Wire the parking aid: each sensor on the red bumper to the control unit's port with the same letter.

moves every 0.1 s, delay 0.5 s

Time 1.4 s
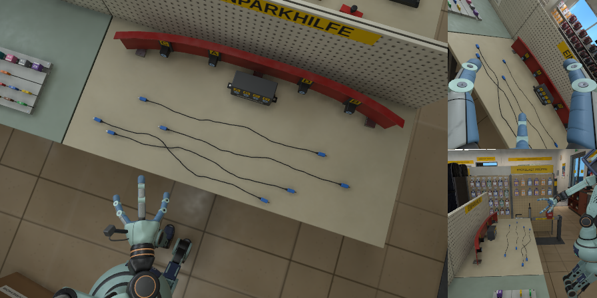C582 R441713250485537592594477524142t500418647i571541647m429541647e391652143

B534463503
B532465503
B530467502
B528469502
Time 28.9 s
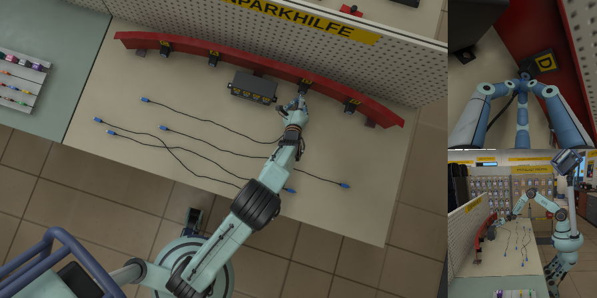C582 R573784338528546584589455495005t500487645i503501644m488508646e518689242

R502501506t498521487i493495496m523478479
R502501506t498521487i492494495m524478478
R502502508t498521487i492495495m522478479
Rt498521487
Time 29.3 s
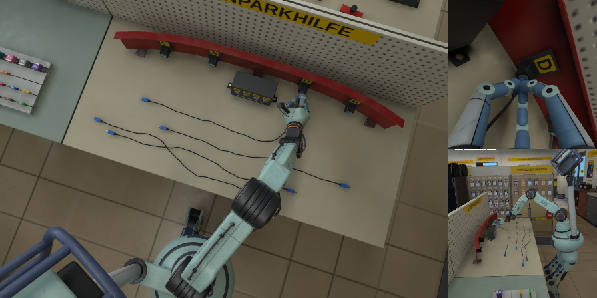C582 R574784340528546584589455494004t500487645i503501644m488508646e519690243

R502502506t498521487i493495496
Rt498521487
Rt498521487i494495496
Rt498521487
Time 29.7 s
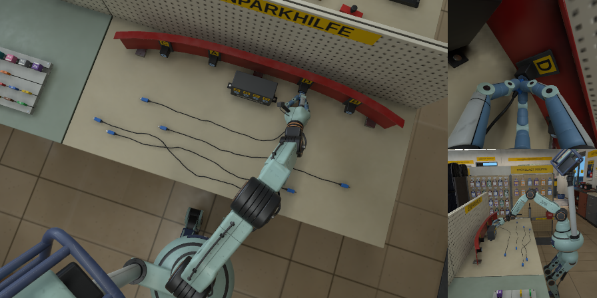C582 R574784341528546584589455495004t500487645i503501644m488507645e519691244

R501501503t498521487
R500501501t498521487
R500501500t499511494i497498498m513489491
Rt500499500i499500500m500499500
Rt500498500i502501500m498501500
Rt500496500i504502500m497501500
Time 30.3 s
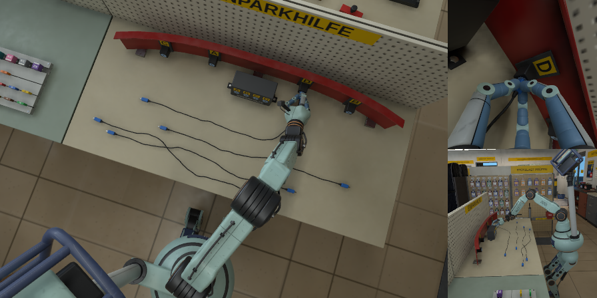C582 R575784342528546584589455495004t500487645i503501644m488507645e519692244

Rt500494500i512507501m494502500
Rt500492501i515509502m493503501
Rt500496501i511507502m497501501
Rt500500501i505503501
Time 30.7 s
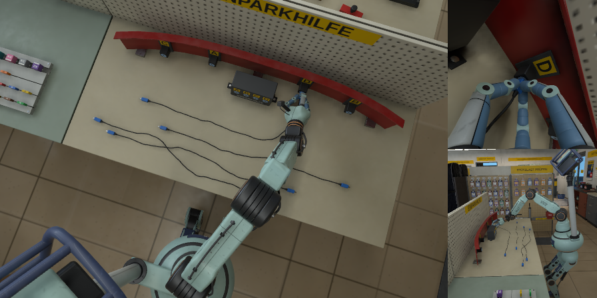C582 R575784342528545585589455494006t500485645i503502645m487509646e519692244

hold
hold
hold
R495495491
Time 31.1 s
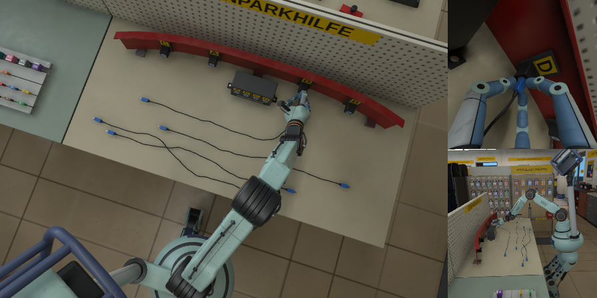C582 R575784342528546584589455494021t500479646i513507645m482511646e519692244

R489491482499499500500t500498500i502501500m498501500
R479488477499495500500
R469488476498490500500
R459489478497486501500
R453491483497484501500
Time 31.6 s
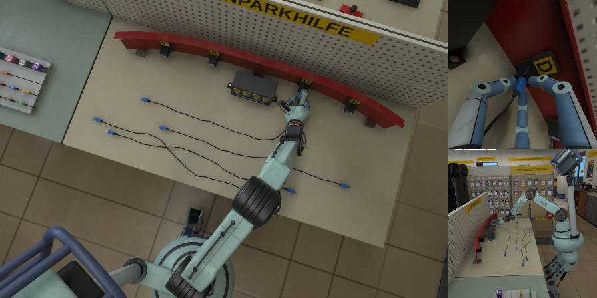C582 R575784342528546584589455494026t500479647i518510646m482511647e519692244

R449493488497483501500
R448495492496482501500
R446497495496481500500
R447498497496482500500
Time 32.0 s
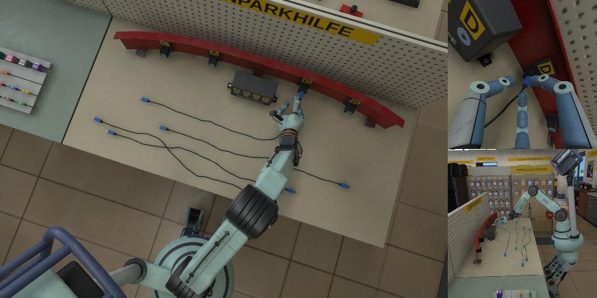C582 R563779332520547586589455504029t500477647i520511646m480512647e515683238

R446499499496482500500
R445499501496482500500
R446500502497482500500
R447501503497482500500
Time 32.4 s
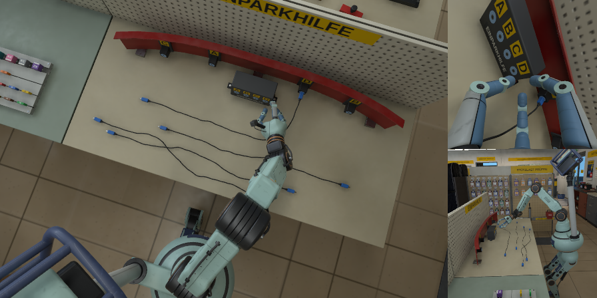C582 R541776327498551586585457528030t500477647i520511646m480512647e509675233

R446502505497482499500
R446502506497482499500
R447502506497483499500
R447502507497483498500
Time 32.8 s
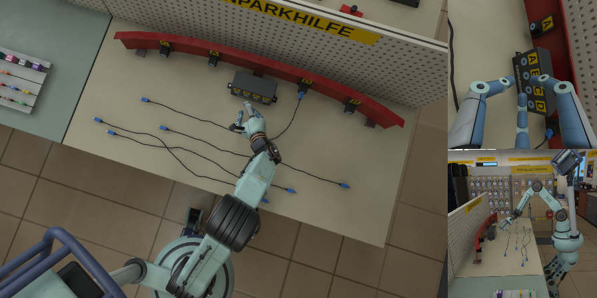C582 R517775327477556580575458551030t500477647i520511646m480512647e503671233

R446503507497482498500
R446504508497482498500
R447505509498483498500
R448505509498483498500
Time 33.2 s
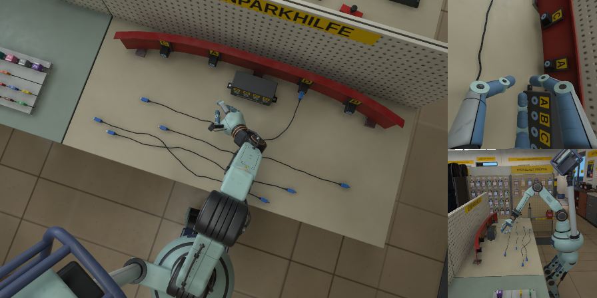C582 R493776328458560569558460571030t500477647i520511646m480512647e497671235

R447506509498483498500
R447507510498483498500
R448508511498483498500
R450510511499483498500
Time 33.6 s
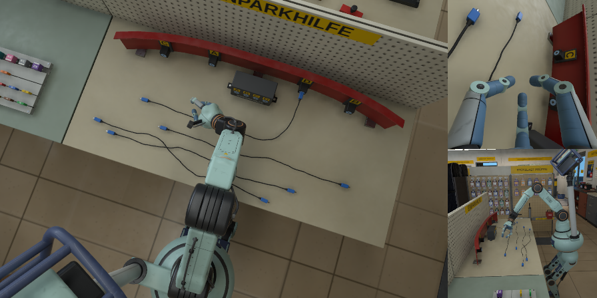C582 R470778331445564553537461585030t500477647i520511646m480512647e491673240

R456513510499485498500
R465514507499488498500
R481508504500493499500
hold
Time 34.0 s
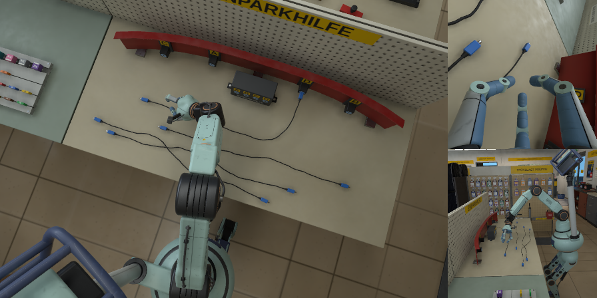C582 R446781335435568536512463592030t500477647i520511646m480512647e483679248

R500500500
hold
R498501501
R490505504
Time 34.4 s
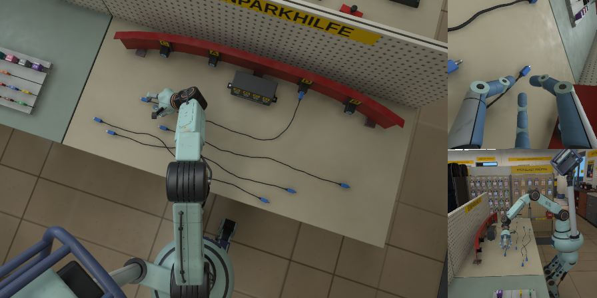C582 R429786338432570520492465593030t500477647i520511646m480512647e476688256

R482509508
R479512509
R480513507
R486513505
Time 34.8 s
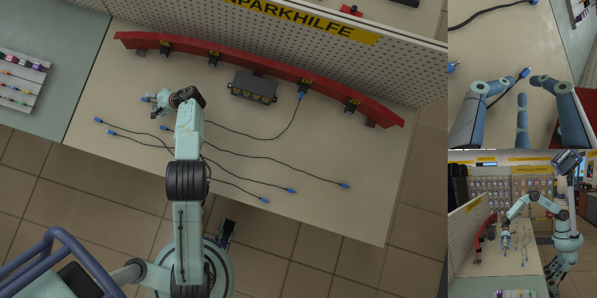C582 R429786339432570520491465593030t500477647i520511646m480512647e475689257

R492511503501500500500
R497508501
R499505500
Rt500503501i496498500m504497500
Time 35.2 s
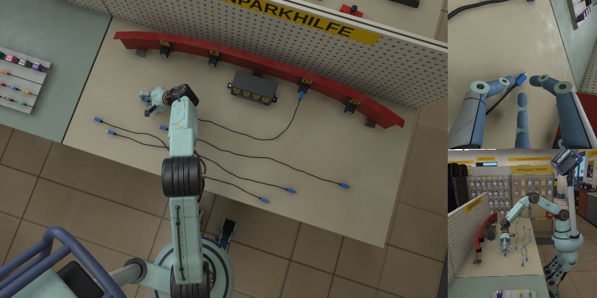C582 R422790341432570520491465593030t500477647i520511646m480512647e472693260

hold
Rt500502501m503497500
Rt500502501i496498500m503497500
Rt500502501i496498500m503497500
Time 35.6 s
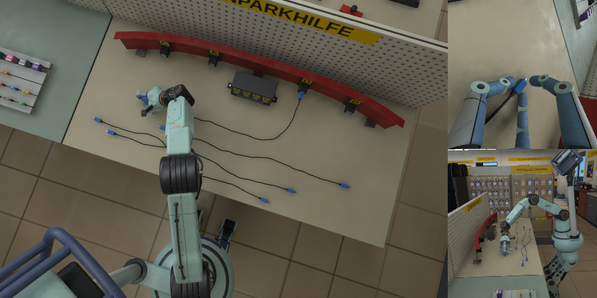C582 R418794343431570520491464593028t500479646i520511646m481512647e470697262

Rt500500501i496498500m501498500
Rt500497501i496498500m499499500
Ri496498500
Ri496498500
